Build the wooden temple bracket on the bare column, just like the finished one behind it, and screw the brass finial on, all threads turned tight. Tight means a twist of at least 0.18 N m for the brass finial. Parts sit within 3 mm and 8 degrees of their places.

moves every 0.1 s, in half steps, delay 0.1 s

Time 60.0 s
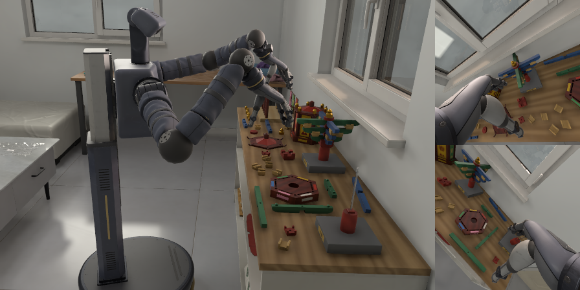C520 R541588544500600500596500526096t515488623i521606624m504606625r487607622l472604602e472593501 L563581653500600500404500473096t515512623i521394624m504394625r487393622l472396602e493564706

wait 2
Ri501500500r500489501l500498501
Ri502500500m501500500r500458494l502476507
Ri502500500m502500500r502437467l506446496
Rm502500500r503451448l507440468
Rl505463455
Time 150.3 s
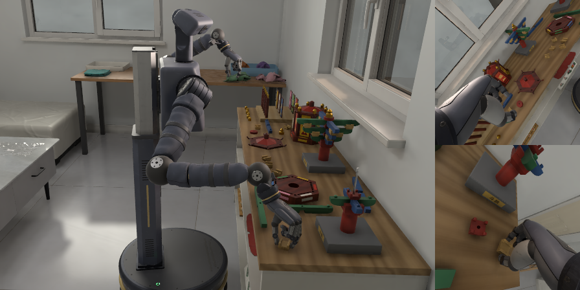C520 R554665499492598482593500462016t515524624i516568625m506544573r490540565l479539559e458626532 L521590762500600500409500542021t515478624i515428625m507456574r490460566l478461559e433581786

R543434496500524500500m500500497r500500497l501500497
R561430492500532500500t501512497i501489497m500500497r500500497l501501497
R571434491500536500500t501511498m500500497
R575436489500536500500m500500497r500500497l500500498e595442463
R576438489498536501500m500500497l500500498e596424465
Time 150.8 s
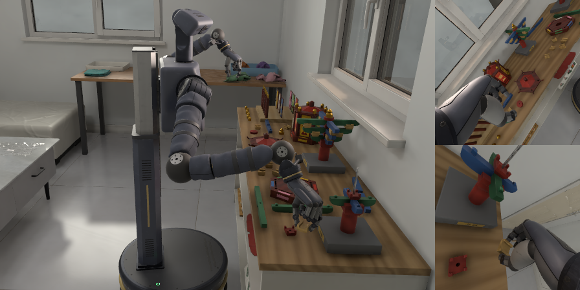C520 R570648497488598485578500438015t515525624i515567625m507544568r490540560l479540554e478616523 L521590762500600500409500542021t515478624i515428625m507456574r490460566l478461559e433581786

R573442492498534501500m500500497r500501497l500500498e589410470
R554458492500526500500e566414477
R534474495500516500500m500500497r500501498l500501498e540428486
R525482498499512498500
R524482496501512497500e534462499
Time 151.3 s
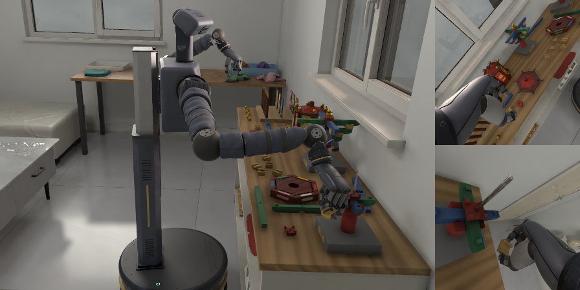C520 R584637495484598487562500422015t515525624i515567625m507544563r490541557l478541551e495595518 L521589762500600500409500542021t515478624i515428625m507456574r490460566l478461559e433581786

R525484493502512499500m500501499r500501499l500501499e534488505
R525482493500512500500e539522514
R535478497500514500500e554552528
R546474497500518500500r499502499e580558542
R551470500500522500500e591544551
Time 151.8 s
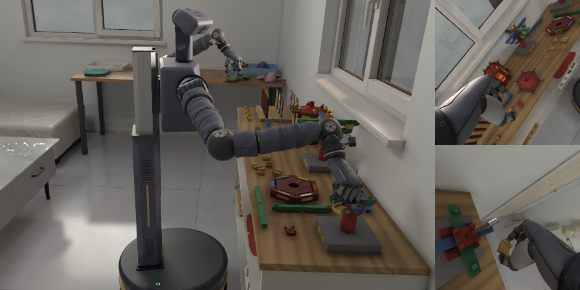C520 R592631494483598491551501414016t515525624i515567625m507545562r490542556l478542550e509602524 L521590762500600500409500542021t515478624i515428625m507456574r490460566l478461559e433581786

R558462501497526499500e604526564
R569456504497530499500e623502581
R577458514500532500500e623468587
R575462529500534500500
R564472544497534499500
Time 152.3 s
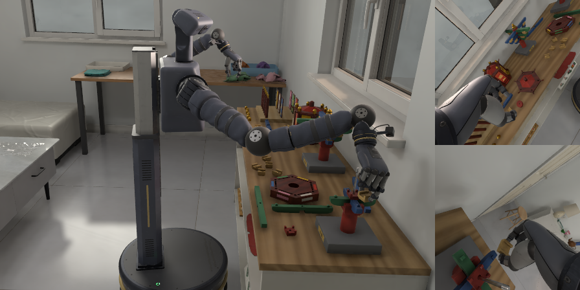C520 R611621497480598497524502403016t515525624i515567625m507545562r490543555l478542550e540598545 L521590762500600500409500542021t515478624i515428625m507456574r490460566l478461559e433581786

R543494564497534499500
R524518570498532501500
R512538553498524501500
R507540532500514500500
R503524514500506500500
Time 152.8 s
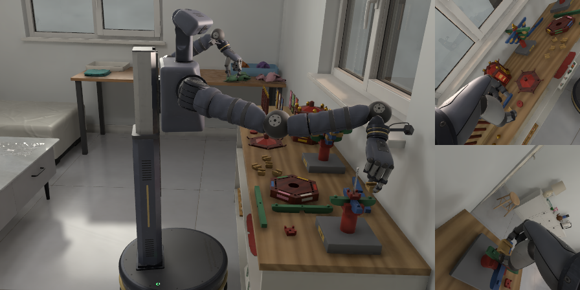C520 R618626512480598500500500400016t515525624i515567625m507545562r490543555l478542550e550593558 L521590762500600500409500542021t515478624i515428625m507456574r490460566l478461559e433581786

hold
R497500499
hold
hold
R500504500
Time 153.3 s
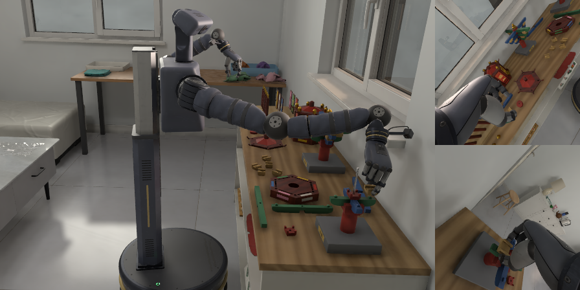C520 R618627512480598500499500400016t515525624i515567625m507545562r490543555l478542550e550594558 L521590762500600500409500542021t515478624i515428625m507456574r490460566l478461559e433581786

R500508500
R500510500
R501510502
R501510502
R500508500
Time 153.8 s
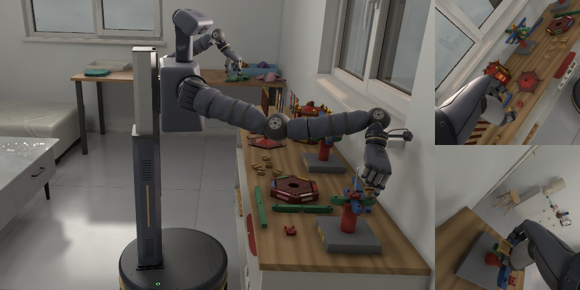C520 R618629513480598500499500400016t515525624i515567625m507545562r490543555l478542550e550595558 L521590762500600500409500542021t515478624i515428625m507456574r490460566l478461559e433581786

R500508500500498500500
R502506499
hold
R500500500
hold
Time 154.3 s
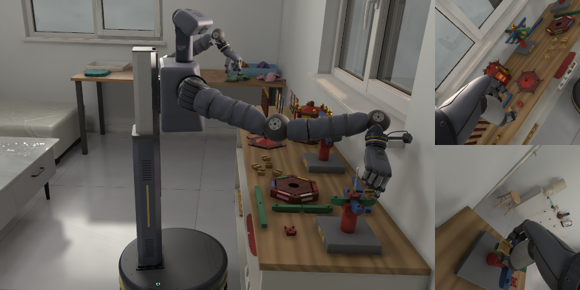C520 R618631513480598500500500400016t515525624i515567625m507545562r490543555l478542550e550596558 L521590762500600500409500542021t515478624i515428625m507456574r490460566l478461559e433581786

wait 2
Rt500506499i501494499
R500502500t500499500i500499500
Rt500499500i500502500
R500500500t500498500i500503500
R500498500t500497500i500504500
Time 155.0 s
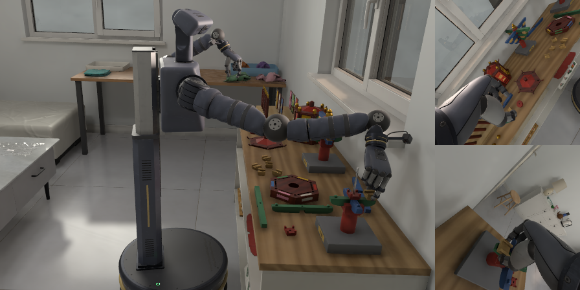C520 R618631513480598500500500400018t515523624i515569625m507545562r490543555l478542550e550596558 L521590762500600500409500542021t515478624i515428625m507456574r490460566l478461559e433581786

R500492500500498500500t500492500i500508500m500499503r500499502l500499501
R501470502500492500500t500490500i500510500m500499506r501497504l500499503
R501446504502486499500i500508500m500500506r500499504l501498506
R505430513501476497500m500500506r500498504l501500504
R511432526501468497500m500500506r500499506l500500502
